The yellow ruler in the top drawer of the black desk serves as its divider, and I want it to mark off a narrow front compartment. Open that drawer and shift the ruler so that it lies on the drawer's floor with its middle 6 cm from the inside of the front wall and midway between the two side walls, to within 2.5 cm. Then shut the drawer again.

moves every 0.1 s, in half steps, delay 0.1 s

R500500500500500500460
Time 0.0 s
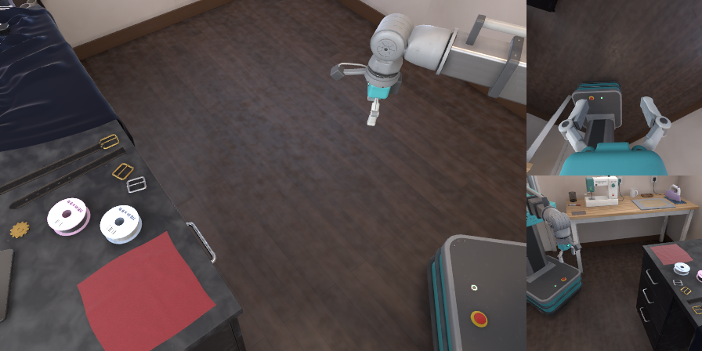C555 R561661407500600500517500598070e583612395

R488500493497502503500
R470500483491508507500
R447498471482512512500
R429494462476516516500
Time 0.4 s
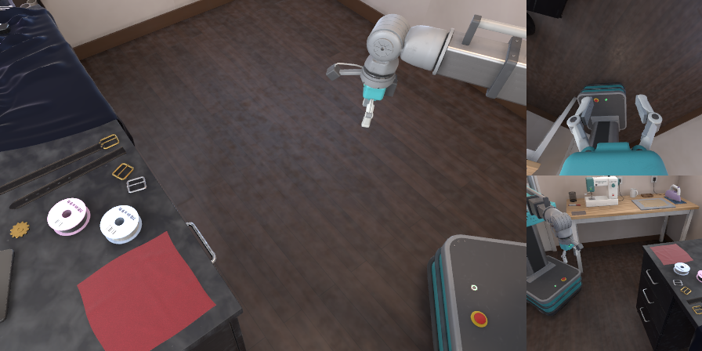C555 R556660404496600495521506598054e581612394

R420492458473518517500
R419488455473520519500
R419484455473520519500
R417480455473520519500
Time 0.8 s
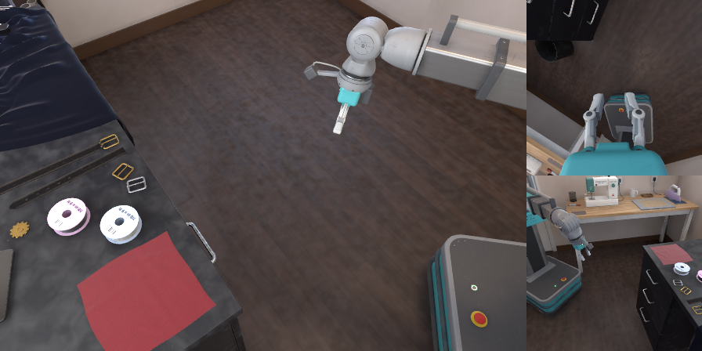C555 R539658395482596477532528591030e572612395

R416478457473518519500
R417474455473518519500
R417472455473520519500
R418468457473520519500
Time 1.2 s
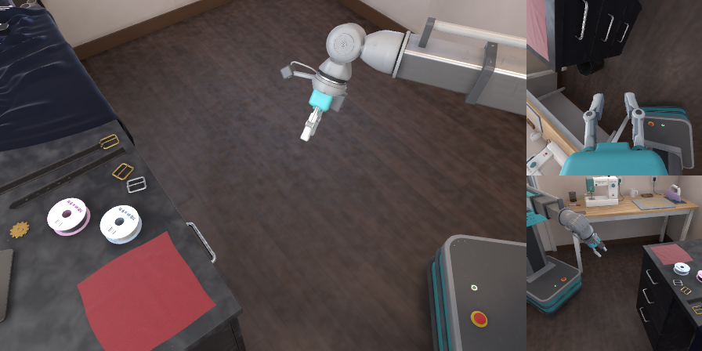C555 R521654385465586462539550577030e562612393

R418466457473520519500
R416462457471520518500
R416460457471518518500
R417458455473518519500
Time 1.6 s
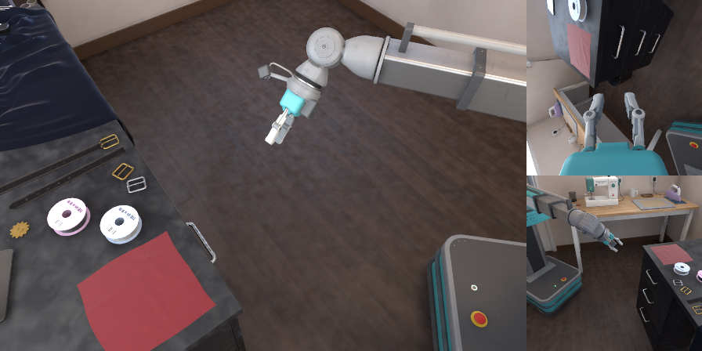C555 R503646375448571452541570558030e552612389

R417456455473520519500
R416454457471520518500
R425458462473516517500
R440464468479512515500
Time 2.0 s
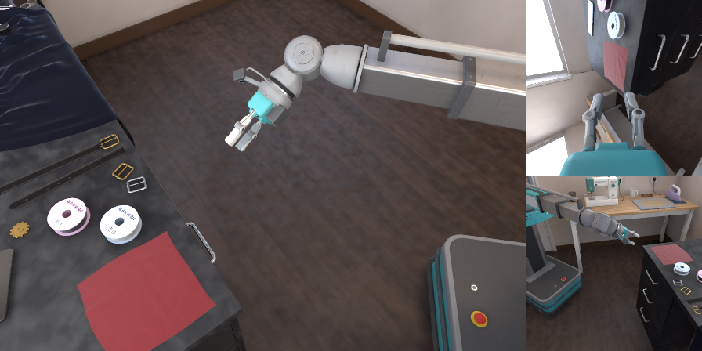C555 R484637365433553447538585536030e542612383

R456472475485510511500
R471480486489508506500
R486488492494504504500
R495494496
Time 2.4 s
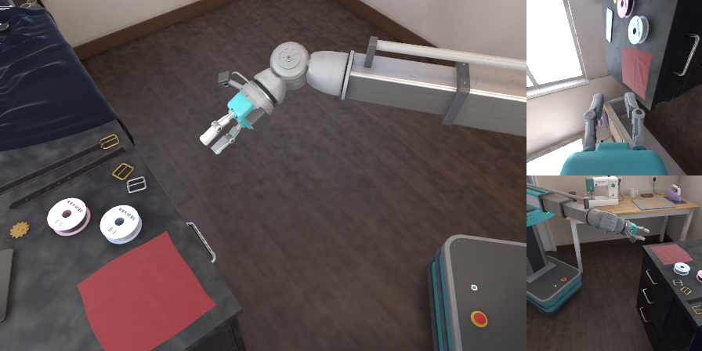C555 R476632361426542447535591524030e536612379

hold
R500498500
hold
R500502500500500500500
R500508500e500510500
R500518500e500518500
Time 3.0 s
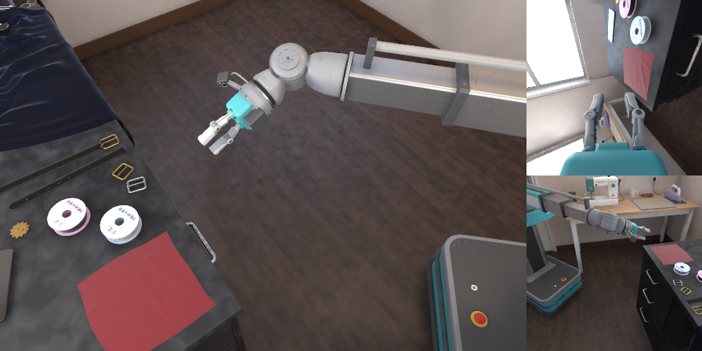C555 R475632360426542447534591524030e535612379

R500528500e500528500
R500536500e500536500
R500542500e500540500
R500550500e498542499
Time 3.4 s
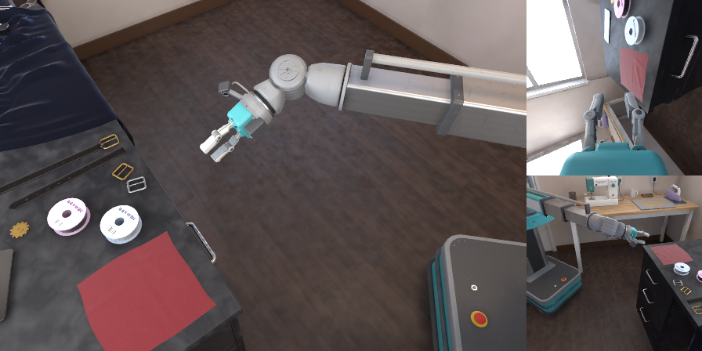C555 R475639360426542447534591524030e535618379

R500556500e496544498
R500554500e498544499
R500550500e500542500
R502550501e500542500
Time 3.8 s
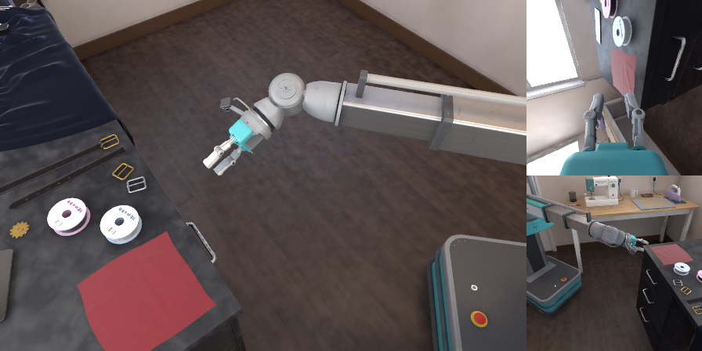C555 R475650360427543447535590525030e535628378

R500550500e500544500
R500548500e500544500
R500548500e500542500
R502548501e500544500
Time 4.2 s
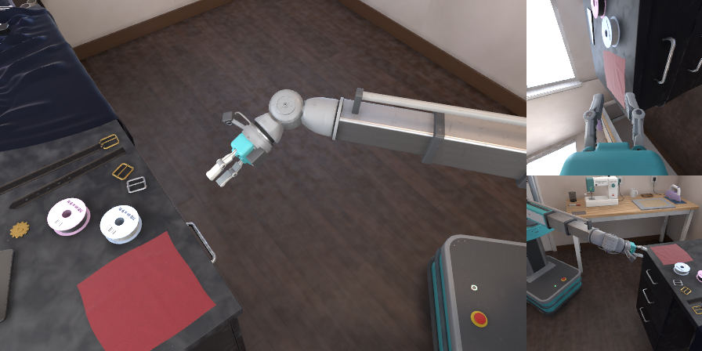C555 R475660360427543447535590525030e535638379

R500550500e500544500
R500548500e498542499
R500552500e498542499
R500550500e498544499
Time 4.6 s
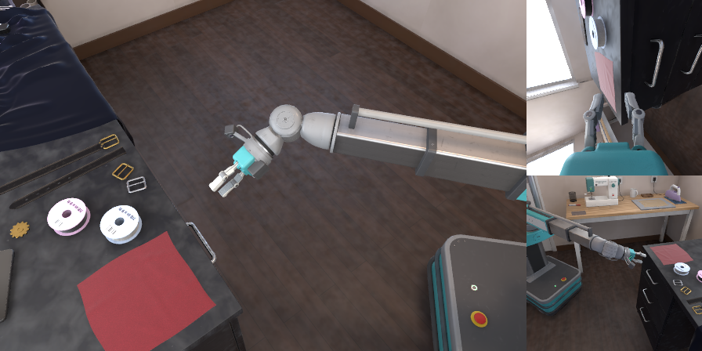C555 R475670360427543447535590525030e535648379

R500548500e500544500
R500550500e500542500
R500550500e500542500
R500550500e500544500
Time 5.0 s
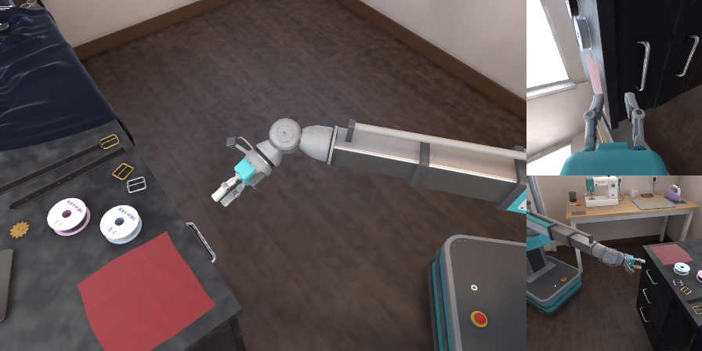C555 R475680360427543448535590525030e535657379

R500550500e500542500
R500550500e500544500
R500550500e500544500
R500546500e500544500
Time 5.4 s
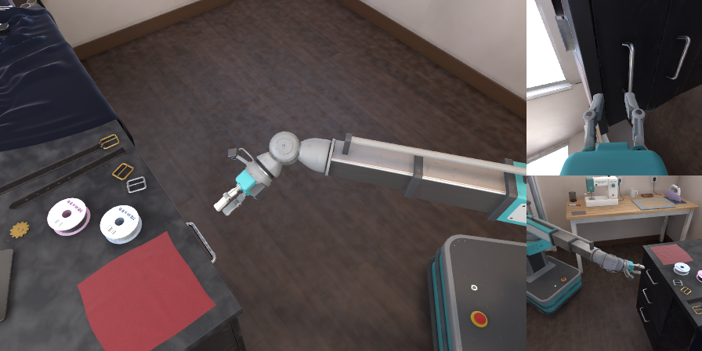C555 R475690360427543448535590525030e535668379

R500540500e502542501
R502530501e504538502
R503520499e502524501
R501508498e500510500
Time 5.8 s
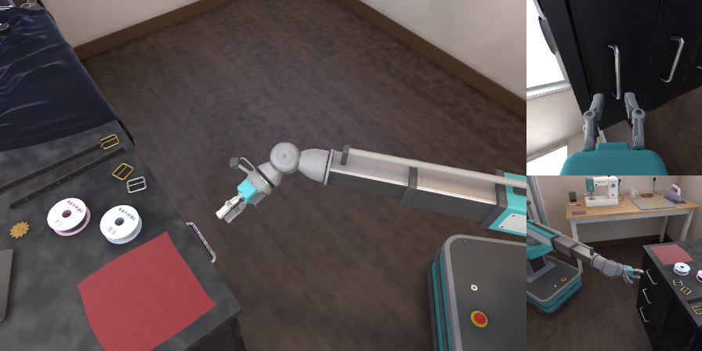C555 R475698360426542447534591524030e535677379

hold
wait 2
R498500499
R488508488503500497500
R473516476506500492500
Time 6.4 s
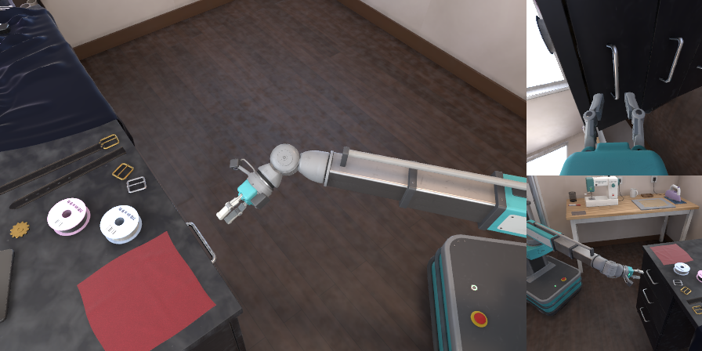C555 R475698360426542447534591524030e535678379

R465520470507500488500
R462524471510500487500
R461526469511500485500
R463526469511502485500
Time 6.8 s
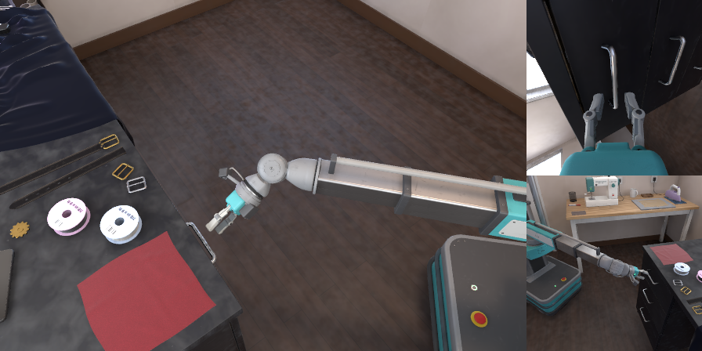C555 R468703354430550450541586529030e527678372

R472520478509502489500
R484514487506500492500
R493506495
R498502499
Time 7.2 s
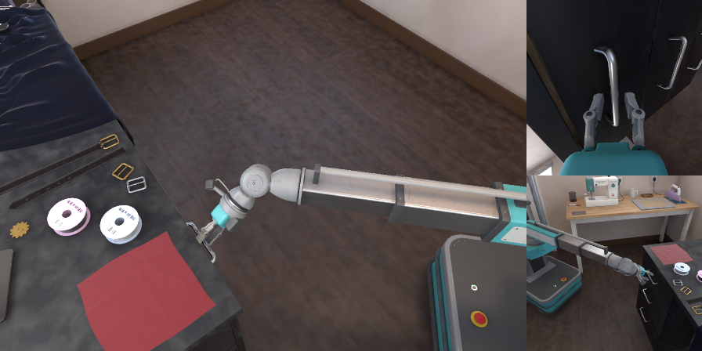C555 R462707349434560454549580534030e518678366

hold
hold
R500500500500500500470
hold
hold
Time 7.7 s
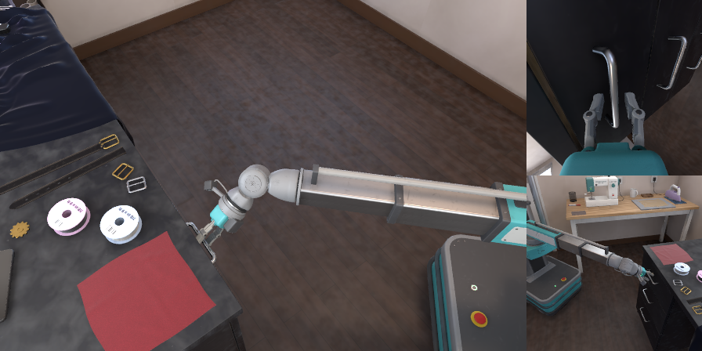C555 R462708349435560454549580535029e518678366

hold
hold
hold
hold
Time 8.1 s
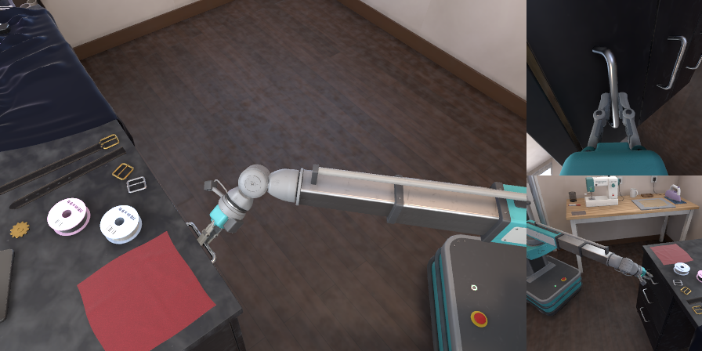C555 R462708349435560454549580535010e518678366

hold
R504500502
R510500506
R524500516
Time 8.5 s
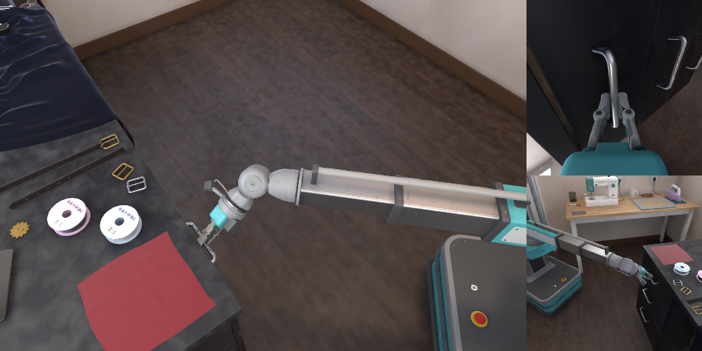C555 R462708349435560454549580535009e518678366

R537500526
R553500535
R564500544
R574500550
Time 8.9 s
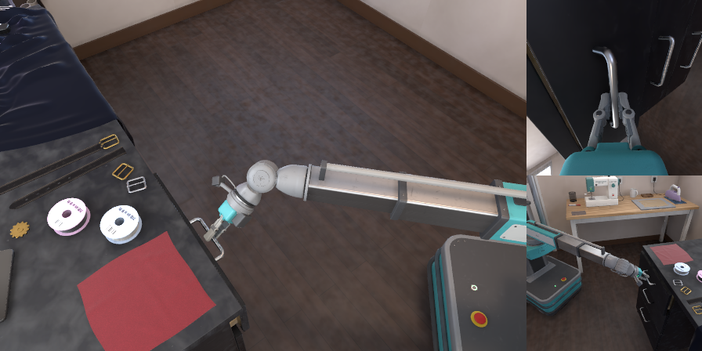C555 R468708353435560454549580535009e524678370

R582500558
R588500560
R589500563
R587500562
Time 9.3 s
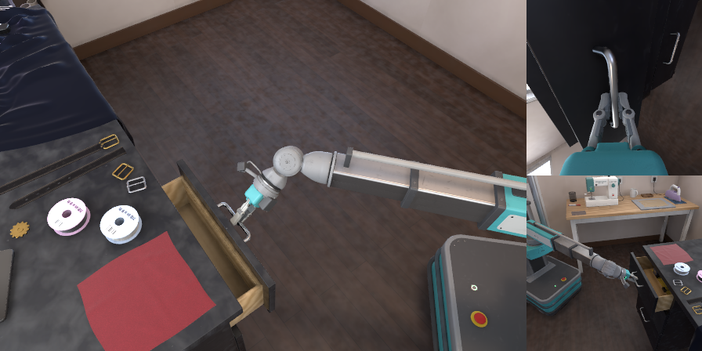C555 R484708365435560453549580535009e539678380

R587500562
R589500563
R589500563
R583500561
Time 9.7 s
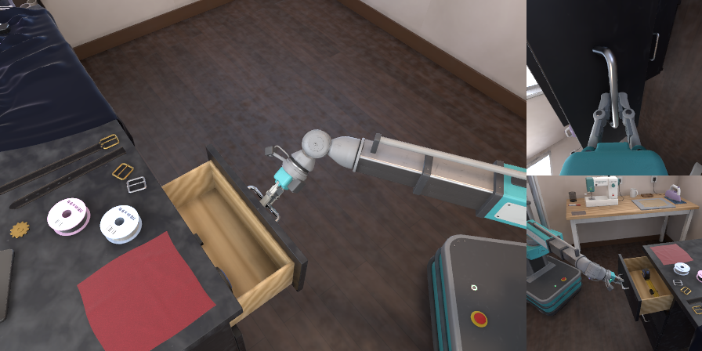C555 R502708377435560453549580535009e556678390

R577500556
R566500549
R555500540
R541500532
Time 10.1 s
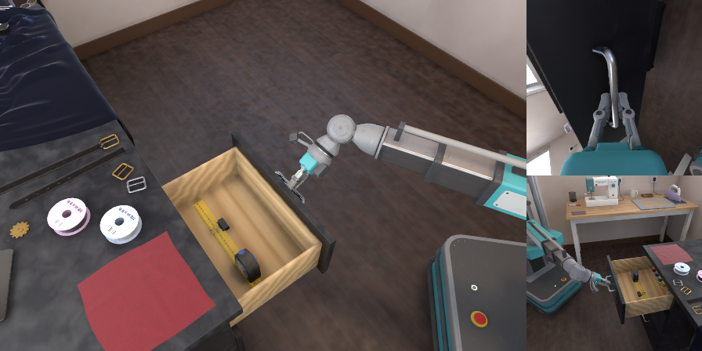C555 R517708388435560453549580535009e571678399

R529500523
R519500517
hold
hold
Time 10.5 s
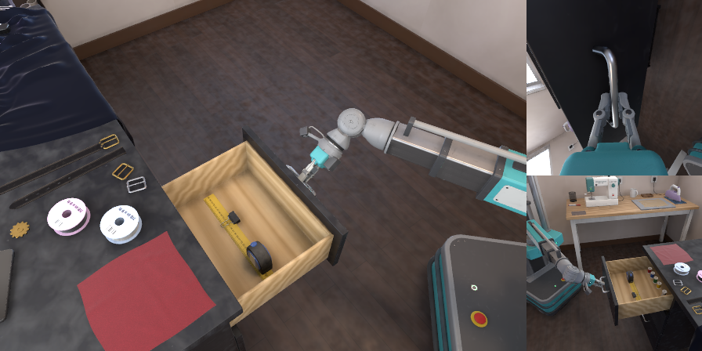C555 R523708392435560453549580535009e576678402

hold
R503500503500502500521
R501498503
R505496504498502504500
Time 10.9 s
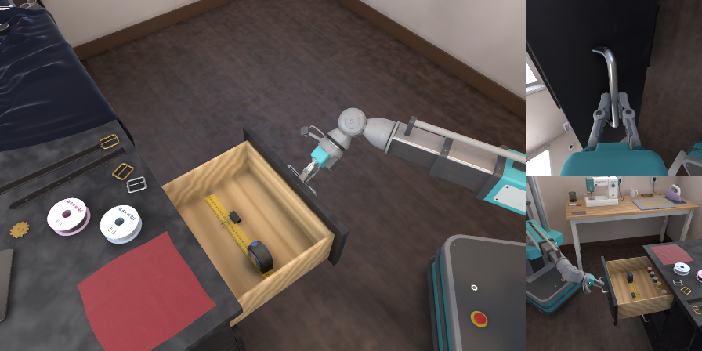C555 R523708392435560454549580535011e576678402

R508490506496502505500
R517480511487502510500
R523470518482504512500
R521462522475506513500
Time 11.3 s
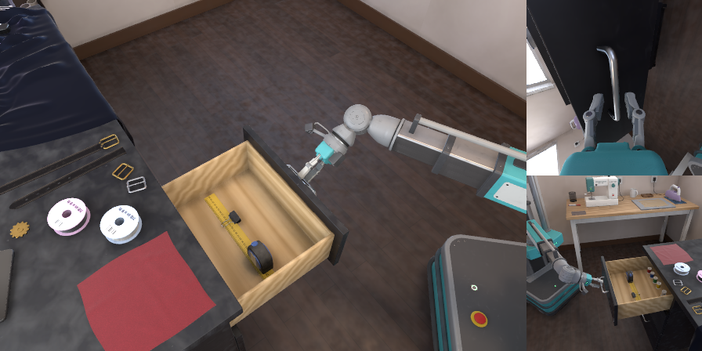C555 R526704394431554451545584529031e580678404

R516456520469508513500
R505454515467508512500
R493452506467508512500
R476454494467510512500
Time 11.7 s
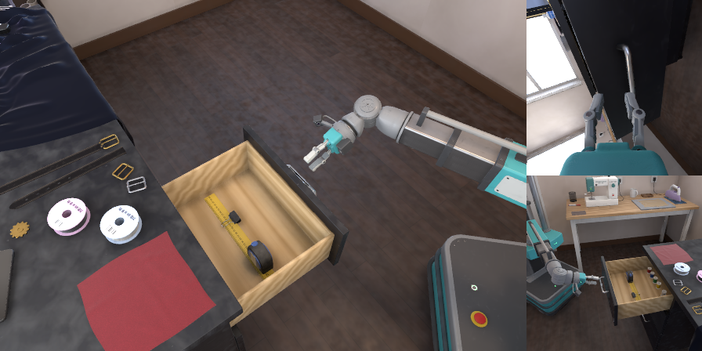C555 R528695398424535445538592505031e586678410

R465454485467510512500
R452454476466510510500
R442454467466510510500
R430458460465510507500
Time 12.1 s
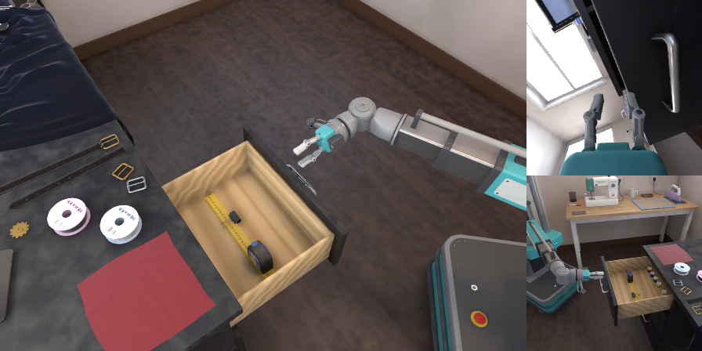C555 R520685394418514445531593479031e582678408

R421462454465508505500
R419470451467508501500
R416478448467510495500
R414492447470510488500
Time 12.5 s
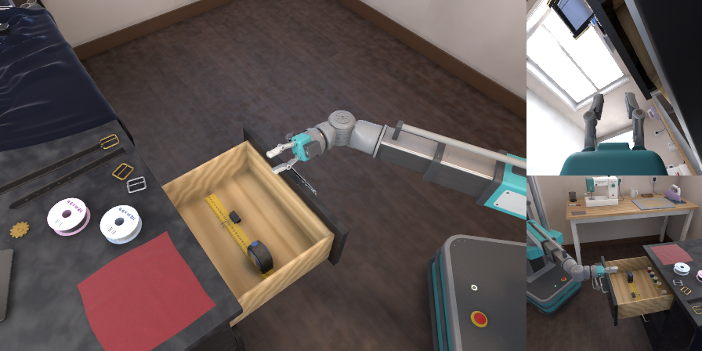C555 R502678384414500449527584454031e568678399

R417504450473508482500
R423518455477508477500
R436528462481508473500
R448536470485508468500
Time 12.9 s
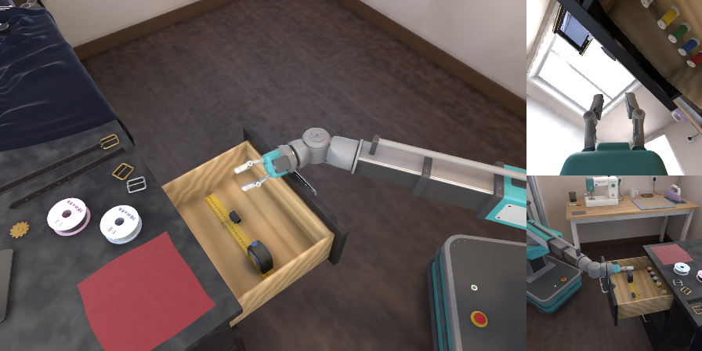C555 R485680373411504454535569437031e553678387

R457542478488508467500
R467546486490508466500
R475548492493506465500
R483550495496506464500
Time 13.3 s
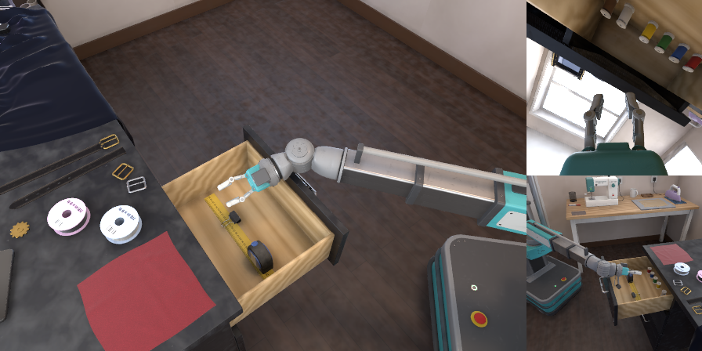C555 R476689368412522459547553429031e543678381

R487552499498506462500
R492552503498506462500
R497550507498506462500
R502548510498506462500
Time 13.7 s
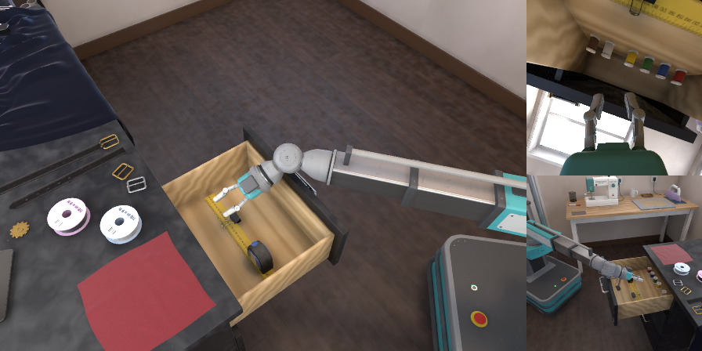C555 R473700369419545462556537426031e537678379

R505546513499506465500
R508544516499506465500
R511542520498506462500
R517540522498506462500
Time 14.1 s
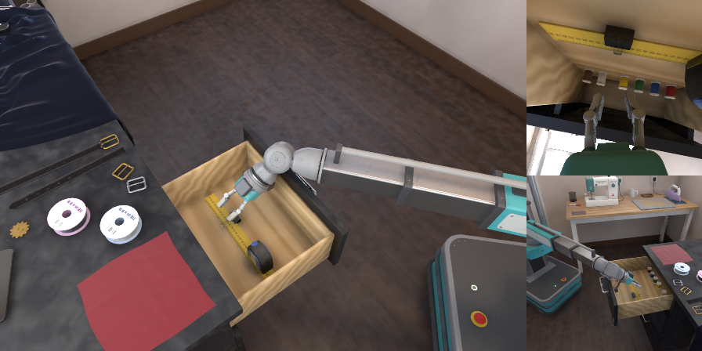C555 R475710372433565465560520423031e532678381

R520534524499508465500
R519526523499506471500
R518520520497504477500
R514514514499504482500
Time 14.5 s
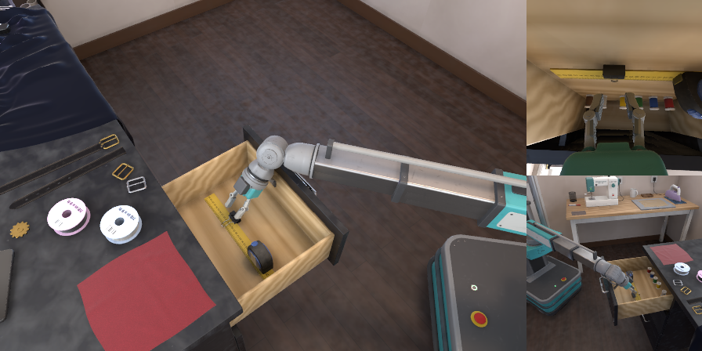C555 R478717377449579467559505420031e528678384

R509508510498502488500
R505502504
hold
R501500498500500500500
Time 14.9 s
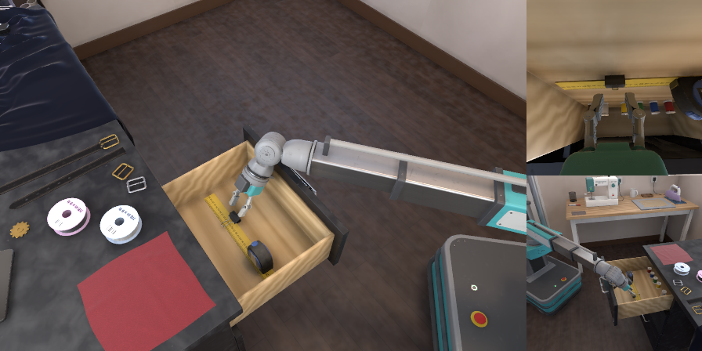C555 R480718379454582467559500419031e526678387

hold
R498502499501500498524
R496508498505500493500
R495516496510502487500
R495520496515502480500
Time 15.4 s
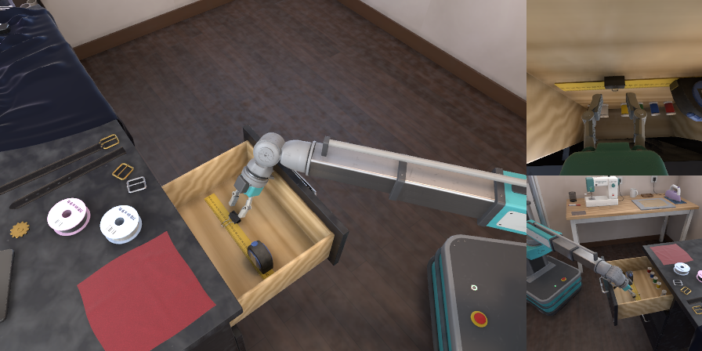C555 R480719378456584468558500419036e525678386

R495520496516502476500
R493520495516500476500
R493518495516500476500
R494512498514500482500
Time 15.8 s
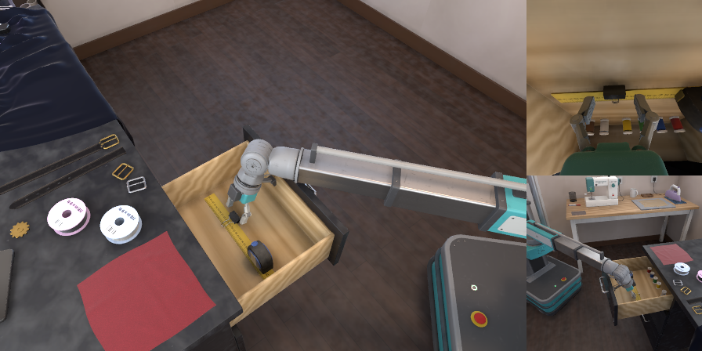C555 R479724377470593479558500418055e517678380

R496506498509500489500
hold
R500500500501500498500
hold
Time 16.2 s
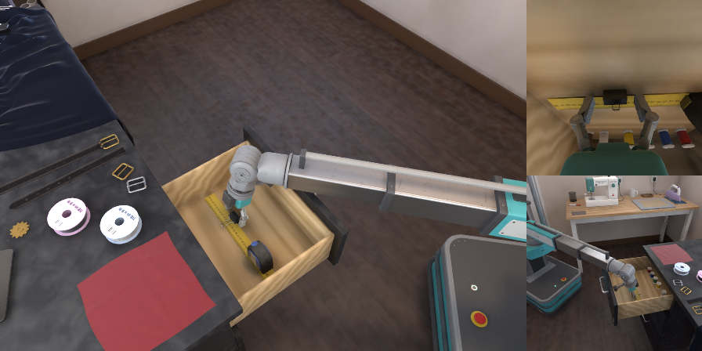C555 R478726377479597486557500418055e512678377

hold
R500498500500500500471
hold
hold
hold
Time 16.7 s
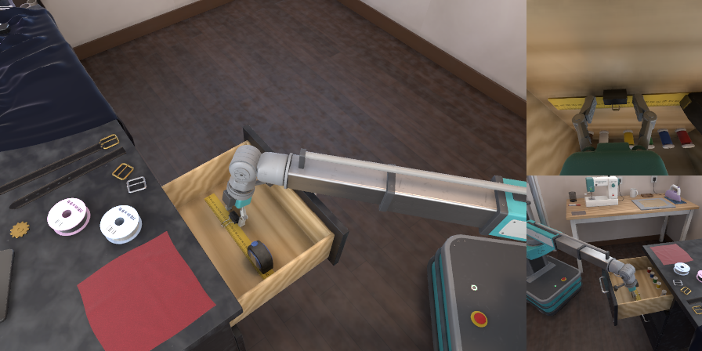C555 R478725377480597486557500418048e512678377

hold
hold
hold
hold
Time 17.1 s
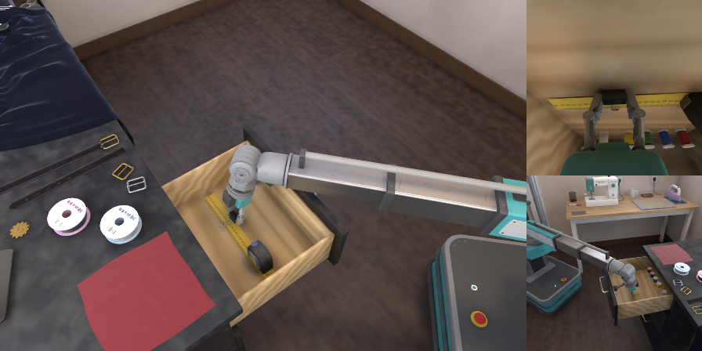C555 R478725377480597486557500418031e512678377

R500498500496500505490
R501494498491500511500
R495488496489500517500
R483484489487500521500
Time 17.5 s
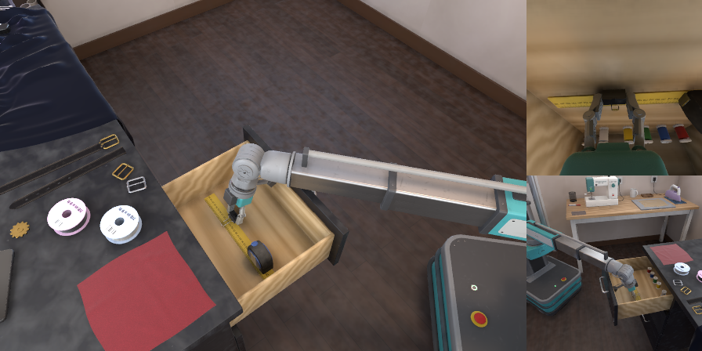C555 R478725377474595481557500418031e514678379

R471486481489500517500
R463492474
R461502473503500497500
R466510477511500485500
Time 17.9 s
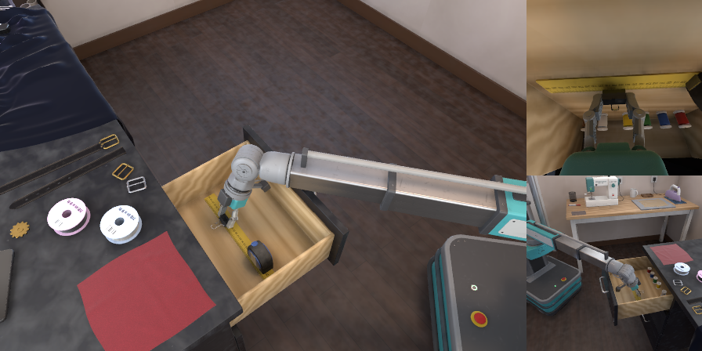C555 R471723372466591476558500418031e513678378

R478514486513500479500
R490512494512500481500
R501506498509500489500
R507502503
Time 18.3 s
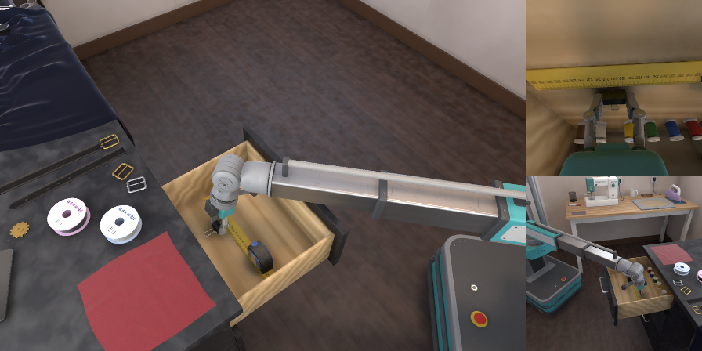C555 R467725369478596484558500418031e503678372

R510500506
R511500509
R508500508
hold
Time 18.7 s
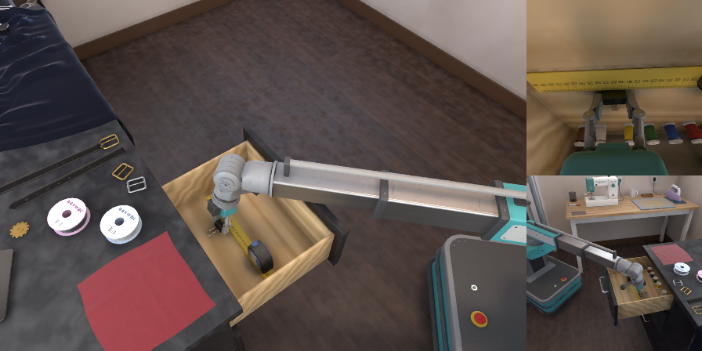C555 R469725371479597485557500418031e503678372

R502500501
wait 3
R500500500500500500523
hold
R500498500498500504500
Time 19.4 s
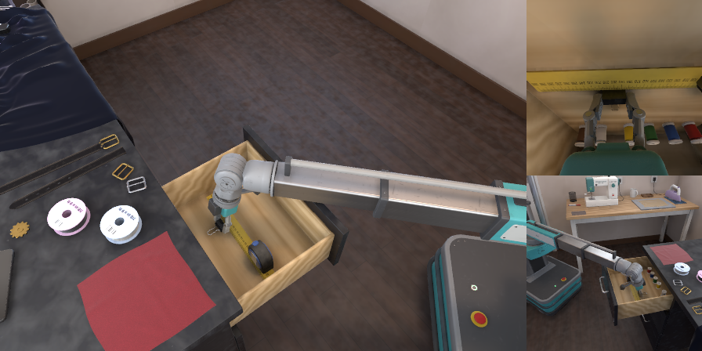C555 R469725371479597485557500418031e504678372

R500496500495498507500
R500492500491494511500
R498488499489488515500
R497486497487478516500
